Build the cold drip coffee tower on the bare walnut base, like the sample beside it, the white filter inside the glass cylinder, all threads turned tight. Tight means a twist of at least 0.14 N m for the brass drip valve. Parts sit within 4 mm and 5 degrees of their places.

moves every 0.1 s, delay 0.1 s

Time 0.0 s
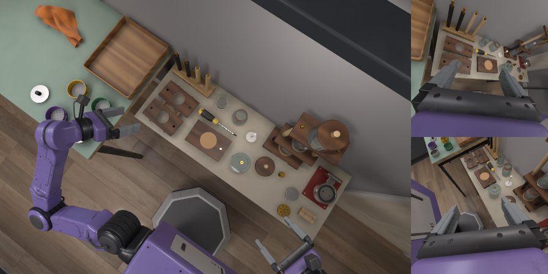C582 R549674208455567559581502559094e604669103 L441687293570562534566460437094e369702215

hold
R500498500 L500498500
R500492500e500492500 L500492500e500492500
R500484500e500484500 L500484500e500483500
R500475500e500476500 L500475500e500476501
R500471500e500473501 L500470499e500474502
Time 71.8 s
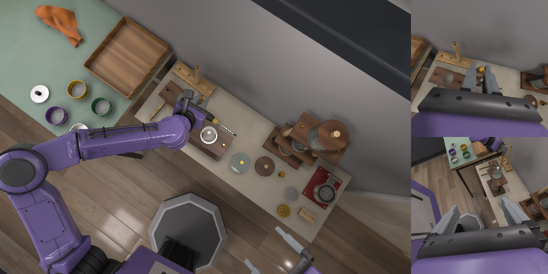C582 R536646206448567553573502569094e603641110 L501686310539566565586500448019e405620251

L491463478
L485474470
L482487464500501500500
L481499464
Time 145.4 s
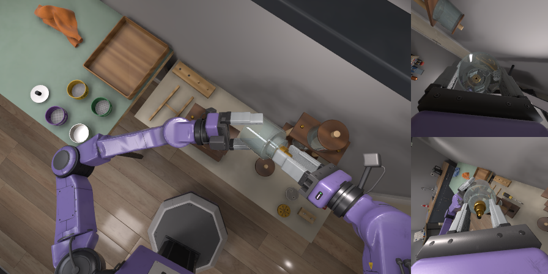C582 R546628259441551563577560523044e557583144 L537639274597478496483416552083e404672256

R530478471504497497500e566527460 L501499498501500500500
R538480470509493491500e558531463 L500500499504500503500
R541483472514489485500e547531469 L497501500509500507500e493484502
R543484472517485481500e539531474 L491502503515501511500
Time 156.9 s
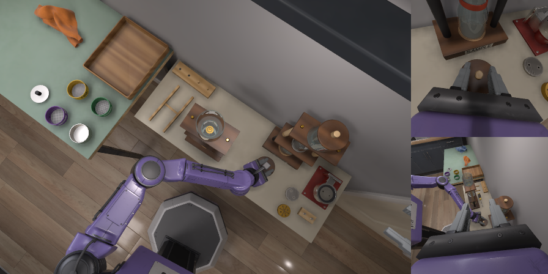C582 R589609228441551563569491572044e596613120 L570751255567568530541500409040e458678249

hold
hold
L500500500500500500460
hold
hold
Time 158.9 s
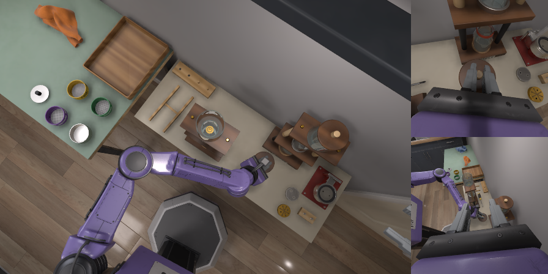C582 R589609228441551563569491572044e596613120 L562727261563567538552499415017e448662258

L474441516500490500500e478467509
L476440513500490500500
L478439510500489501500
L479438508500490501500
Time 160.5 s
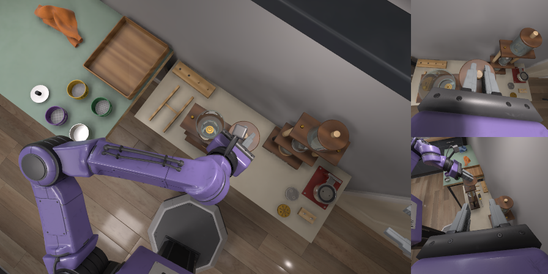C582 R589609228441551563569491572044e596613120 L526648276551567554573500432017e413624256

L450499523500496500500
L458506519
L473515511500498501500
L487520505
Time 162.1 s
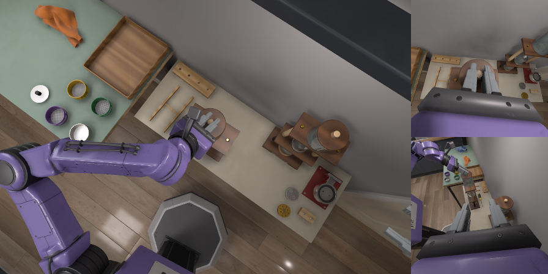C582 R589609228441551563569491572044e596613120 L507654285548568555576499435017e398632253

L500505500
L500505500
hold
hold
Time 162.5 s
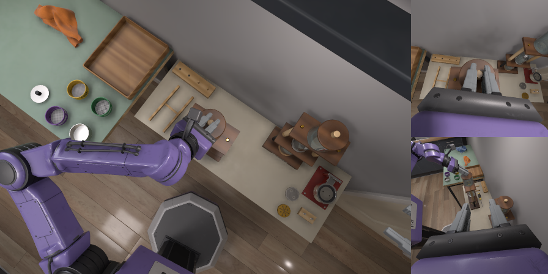C582 R589609228441551563569491572044e596613120 L507655285548568556576499435017e398632254

hold
hold
L500500501500500500500
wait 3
L500500500500500500523
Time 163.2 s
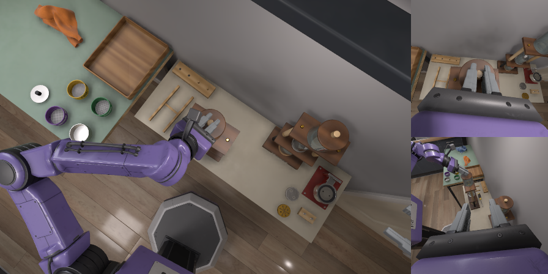C582 R589609228441551563569491572044e596613120 L507655285548568556576499435017e398632253

hold
hold
hold
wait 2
L494493493499500500500
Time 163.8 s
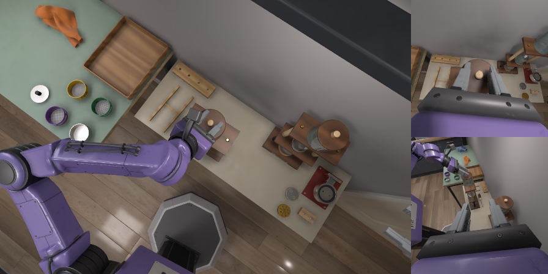C582 R589609228441551563569491572044e596613120 L507655285548568556576499435040e398632254

L488485487
L478474482
L470468481
L461466485
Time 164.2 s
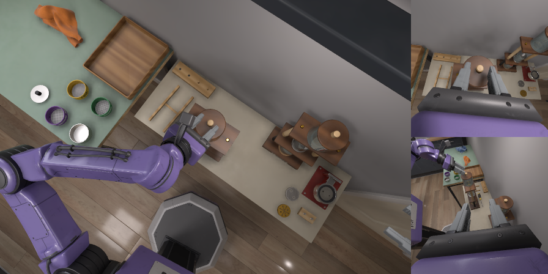C582 R589609228441551563569491572044e596613120 L501648280548568555576499435040e393630250

L455468489
L457473494
L465479496
L479488498
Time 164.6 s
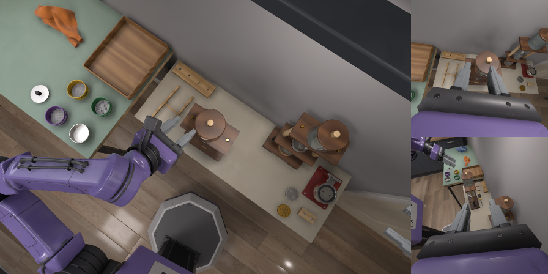C582 R589609228441551563569491572044e596613120 L486638277548568555576499435040e382632244

hold
hold
hold
hold
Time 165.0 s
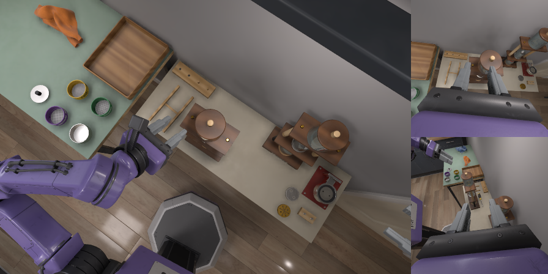C582 R589609228441551563569491572044e596613120 L484637277548568555576499435040e380632243

hold
hold
hold
hold
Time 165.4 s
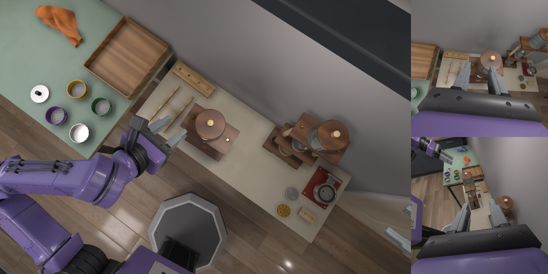C582 R589609228441551563569491572044e596613120 L484637277548568555576499435040e380632243

hold
hold
hold
hold
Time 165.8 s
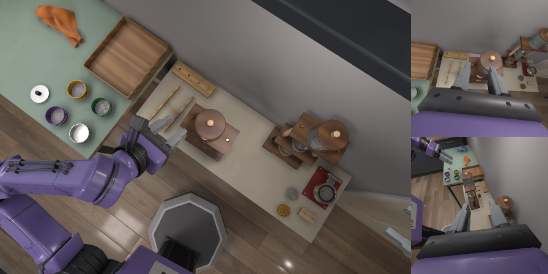C582 R589609228441551563569491572044e596613120 L484637277548568555576499435040e380632243

done
